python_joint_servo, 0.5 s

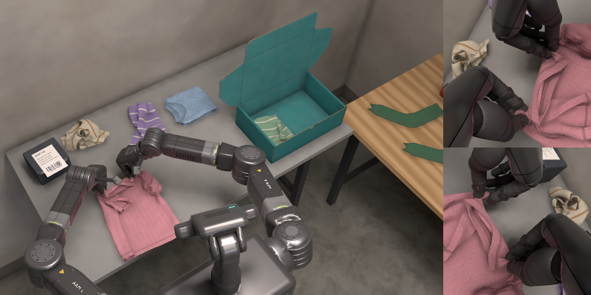R joints 77 20 -77 64 69 -57 7, 629 -60 53, -6 -4 -100, 80 59 -7, 0, tips 14 41 124, 22 52 126, 3 49 125, -13 46 122, -28 49 109. L joints 88 19 -99 63 86 -46 9, 629 51 53, -6 4 -100, -79 61 7, 0, tips 16 -39 124, 21 -54 127, 4 -51 126, -13 -47 122, -27 -49 109. Torso joints 286. Base. Camera -345 305 1560, 48 -36 -80, -57 -82 3
right.servo_j([1.336, 0.347, -1.341, 1.120, 1.211, -0.998, 0.124])
right.gripper.move(0.000)
right.move_thumb(0.014, 0.041, 0.124)
right.move_index(0.022, 0.052, 0.126)
right.move_middle(0.003, 0.049, 0.125)
right.move_ring(-0.013, 0.046, 0.122)
right.move_little(-0.028, 0.049, 0.109)
left.servo_j([1.536, 0.335, -1.729, 1.102, 1.506, -0.797, 0.150])
left.gripper.move(0.000)
left.move_thumb(0.016, -0.039, 0.124)
left.move_index(0.021, -0.054, 0.127)
left.move_middle(0.004, -0.051, 0.126)
left.move_ring(-0.013, -0.047, 0.122)
left.move_little(-0.027, -0.049, 0.109)
torso.move(0.286)
base.move(0.000, 0.000, 0.000)

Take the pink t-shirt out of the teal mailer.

right.servo_j([1.342, 0.163, -1.282, 0.701, 1.299, -0.926, -0.163])
right.move_thumb(0.022, 0.087, 0.095)
right.move_index(0.017, 0.023, 0.111)
right.move_middle(0.005, 0.037, 0.117)
right.move_ring(-0.013, 0.047, 0.122)
left.servo_j([1.454, 0.154, -1.620, 0.674, 1.626, -0.811, -0.182])
left.move_thumb(0.022, -0.083, 0.096)
left.move_index(0.018, -0.023, 0.112)
left.move_middle(0.005, -0.037, 0.118)
